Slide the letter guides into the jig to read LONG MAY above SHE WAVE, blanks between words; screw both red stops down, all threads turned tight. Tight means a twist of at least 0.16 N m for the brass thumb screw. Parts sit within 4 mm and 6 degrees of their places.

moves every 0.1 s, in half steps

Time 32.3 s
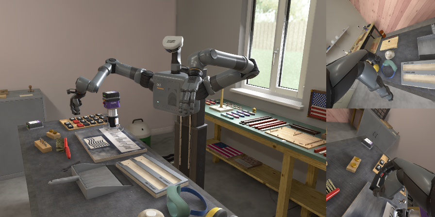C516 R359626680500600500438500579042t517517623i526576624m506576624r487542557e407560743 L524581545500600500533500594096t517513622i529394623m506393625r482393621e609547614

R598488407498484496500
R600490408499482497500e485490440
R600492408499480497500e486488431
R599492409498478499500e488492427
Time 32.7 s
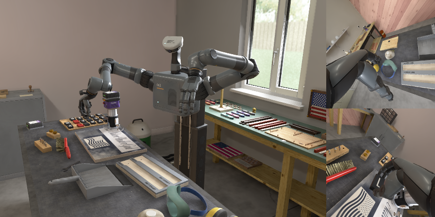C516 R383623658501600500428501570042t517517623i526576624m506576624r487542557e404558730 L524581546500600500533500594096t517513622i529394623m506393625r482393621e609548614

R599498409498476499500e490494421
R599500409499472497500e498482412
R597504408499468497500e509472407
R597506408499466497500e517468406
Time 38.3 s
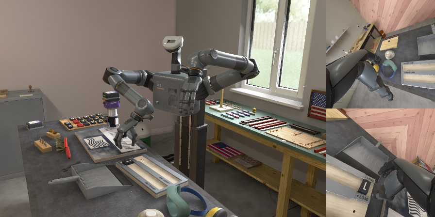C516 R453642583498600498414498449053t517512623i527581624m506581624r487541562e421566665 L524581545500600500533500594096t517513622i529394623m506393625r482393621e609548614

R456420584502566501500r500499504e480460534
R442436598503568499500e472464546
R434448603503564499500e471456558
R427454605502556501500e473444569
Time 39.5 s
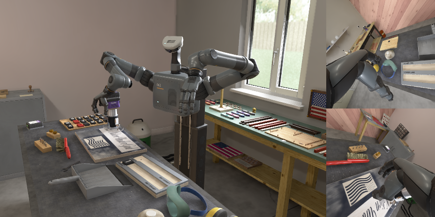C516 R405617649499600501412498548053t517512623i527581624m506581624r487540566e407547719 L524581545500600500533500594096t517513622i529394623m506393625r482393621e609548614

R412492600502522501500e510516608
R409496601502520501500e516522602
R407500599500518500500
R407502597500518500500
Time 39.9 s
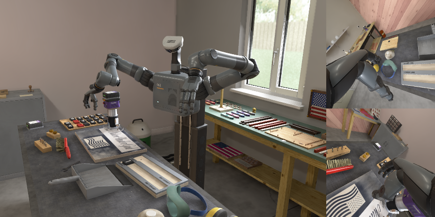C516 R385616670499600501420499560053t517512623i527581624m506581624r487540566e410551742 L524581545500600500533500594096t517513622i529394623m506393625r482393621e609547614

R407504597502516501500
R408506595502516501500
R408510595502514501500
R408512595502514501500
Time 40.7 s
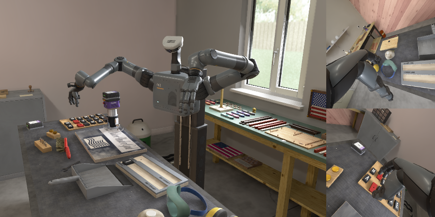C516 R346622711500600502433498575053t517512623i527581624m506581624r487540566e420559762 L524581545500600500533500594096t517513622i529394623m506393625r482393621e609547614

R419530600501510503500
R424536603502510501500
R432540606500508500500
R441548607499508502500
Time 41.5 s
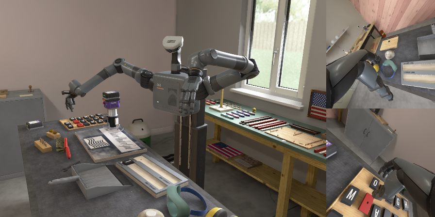C516 R323646758500600503441498581053t517512623i527581624m506581624r487540566e420562763 L524581546500600500533500594096t517513622i529394623m506393625r482393621e609547614

R490586573
R496570545
R498550521
R499526504
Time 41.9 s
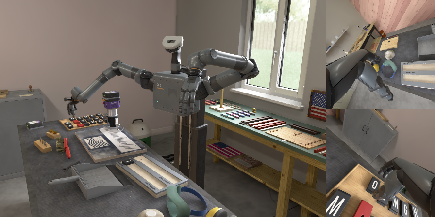C516 R323658767500600502442498581053t517512623i527581624m506581624r487540566e416565760 L524581546500600500533500594096t517513622i529394623m506393625r482393621e609547614

hold
R501502498
hold
hold
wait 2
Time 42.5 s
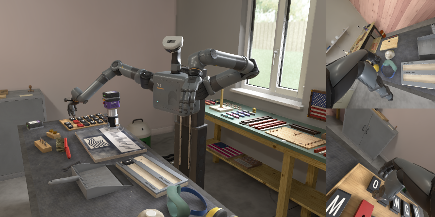C516 R323660767500600502442498581053t517512623i527581624m506581624r487540566e416566760 L524581545500600500533500594096t517513622i529394623m506393625r482393621e609547614

R500508500
R500514500
R500518500
R500518500
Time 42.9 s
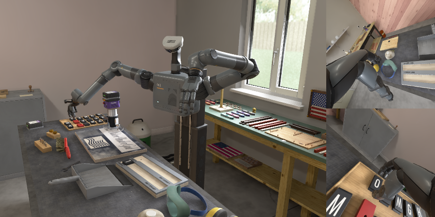C516 R323663767500600502442498581053t517512623i527581624m506581624r487540566e415567759 L524581545500600500533500594096t517513622i529394623m506393625r482393621e609547614

R500514500
R501508498e494498491
R506504492
R508500484
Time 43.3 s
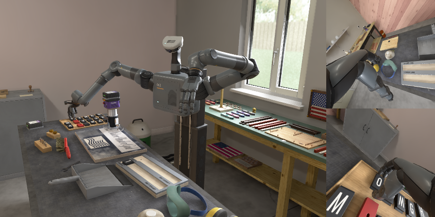C516 R323664766500600502442498581053t517512623i527581624m506581624r487540566e414567758 L524581545500600500533500594096t517513622i529394623m506393625r482393621e609548614

R508504491
R501506498
R499506502
hold
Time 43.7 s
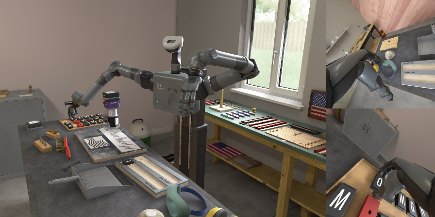C516 R324665765500600502442498581053t517512623i527581624m506581624r487540566e414567758 L524581545500600500533500594096t517513622i529394623m506393625r482393621e609548614

hold
hold
Rt500503500i500497500m500497500
Rt500505500i500495500m500495500
Rt500505500m500495500
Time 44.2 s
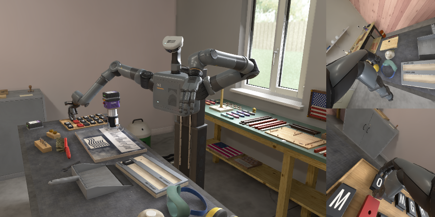C516 R324665765500600502442498581046t517515624i526578624m506578624r487540566e414567758 L524581545500600500533500594096t517513622i529394623m506393625r482393621e609548614

Rt500505500i500495500m500495500
Rt500499500i500495500m500499500
Rt500503500i500499500m500499500
Rt500509499i500498500m500497499r500500498
Rt501515498i500496499m500495498r500500497
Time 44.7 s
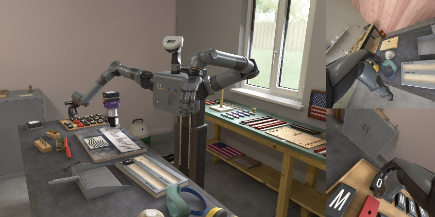C516 R324665765500600502442498581044t517516624i526576625m506576625r487540566e414567758 L524581545500600500533500594096t517513622i529394623m506393625r482393621e609548614

Rm500494498r500500497
R500490500t501514498i499493499m500492498r500500497
R501474498t501513498r500500497
R502442497r500500497
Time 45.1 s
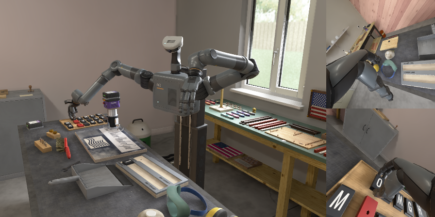C516 R324662765500600502442498581042t517517623i526576624m506575624r487540561e415566759 L524581545500600500533500594096t517513622i529394623m506393625r482393621e609548614

R503412488m500493499r500500497
R507398464
R512402436r500501498
R519418407498498499500
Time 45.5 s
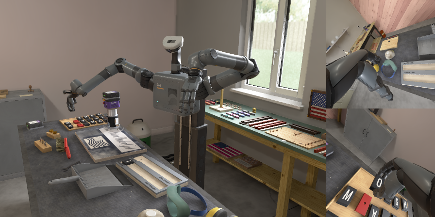C516 R326641756499600502442498581042t517517623i526576624m506575625r487541558e421562765 L525581546500600500533500594096t517513622i529394623m506393625r482393621e609548614

R524434388
R529448380499498497500r500501499
R535460379499498497500
R541468376499496497500
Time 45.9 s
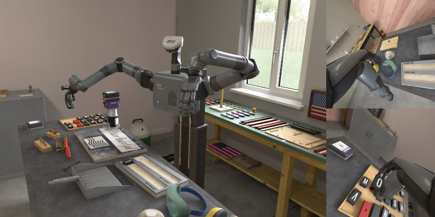C516 R332630731500600501440499580042t517517623i526576624m506575625r487542557e421560763 L524581545500600500533500594096t517513622i529394623m506393625r482393621e609548614

R544474376498494499500
R549482379498492499500
R554486380499490497500
R559492383499486497500e477490463
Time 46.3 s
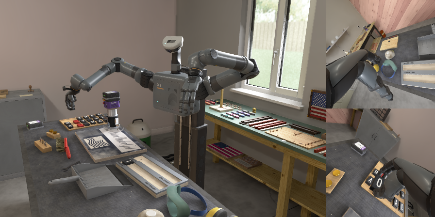C516 R343626705500600501435499576042t517517623i526576624m506575625r487542557e416560757 L524581545500600500533500594096t517513622i529394623m506393625r482393621e609548614

R562496385498480499500
R567502388498474499500
R574510393499470497500
R578514398498464496500
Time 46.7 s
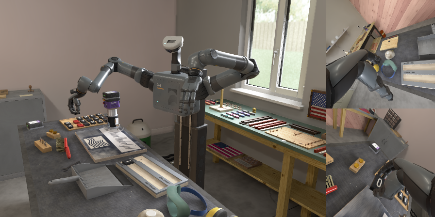C516 R359627681501600501421500561042t517517623i526576624m506575625r487542557e411558750 L524581545500600500533500594096t517513622i529394623m506393625r482393621e609548614

R581516400498456496500
R584520402498450499500e486498471
R586524406498448499500e485498468
R589524410499444497500e486498464
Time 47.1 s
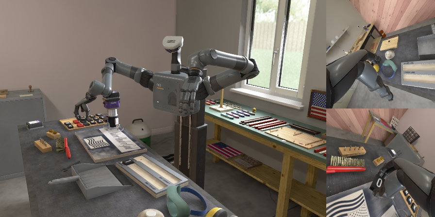C516 R377632661502600500404502529042t517517623i526576624m506575625r487542557e408558743 L524581545500600500533500594096t517513622i529394623m506393625r482393621e609547614

R590524411499442497500e485502461
R592524412499442497500e484504456
R594524413499444497500e482506447
R592522412499446497500e483506438
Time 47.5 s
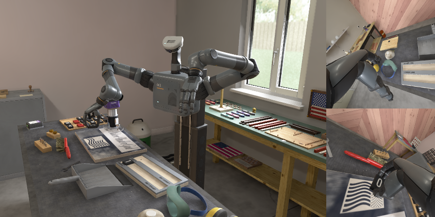C516 R397637642503600502401504486042t517517623i526576624m506575625r487542557e404559732 L524581545500600500533500594096t517513622i529394623m506393625r482393621e609548614

R593522411499448497500e484508430
R591518409499454497500e488510420
R590516408498460499500e492512411
R591514407498466499500e499510403
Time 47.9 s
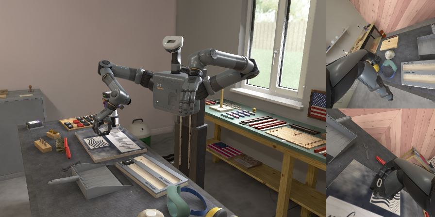C516 R415640625504600503410505457042t517517623i526576624m506575625r487542557e402561715 L524581545500600500533500594096t517513622i529394623m506393625r482393621e609547614

R589512406499470497500e508510397
R589514403499476497500e517516391
R588520404498482499500e528518389
R583534408498488499500e538528388
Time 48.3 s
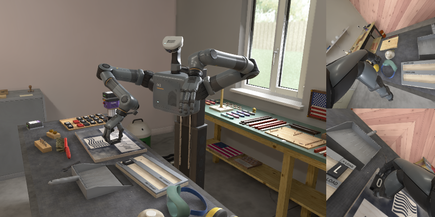C516 R436645603504600504420506440042t517517623i526576624m506575625r487542557e406564691 L524582545500600500533500594096t517513622i529394623m506393625r482393621e609548614

R574546414498494499500e540542400
R559554429498498499500e542542415
R542554448
R522542471
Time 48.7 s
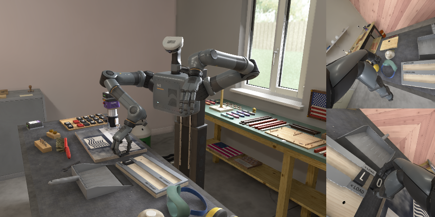C516 R448656589504600504421506439042t517517623i526576624m506575625r487542557e414572672 L525582545500600500533500594096t517513622i529394623m506393625r482393621e609548614

R508530488
R500514500
hold
R500500500
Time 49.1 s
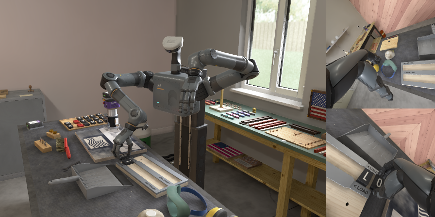C516 R449659588505600504421506439042t517517623i526576624m506575625r487542557e416575670 L524581545500600500533500594096t517513622i529394623m506393625r482393621e609548614

hold
R500500500
hold
hold
R502506497500496500500
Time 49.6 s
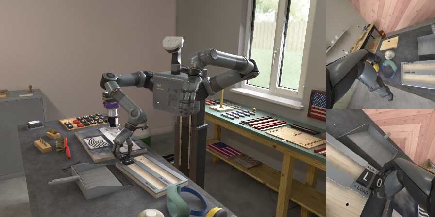C516 R449659588505600504421506439042t517517623i526576624m506575625r487542557e416575670 L524581545500600500533500594096t517513622i529394623m506393625r482393621e609548614

R504512493502494501500
R504512493
R502506494
R500502493
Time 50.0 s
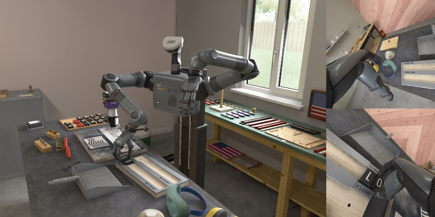C516 R449661587504600505422506437042t517517623i526576624m506575625r487542557e417576669 L524581545500600500533500594096t517513622i529394623m506393625r482393621e609548614

R498500492
R502502494496500507500
R506502494489500512500
R511502491492500509500
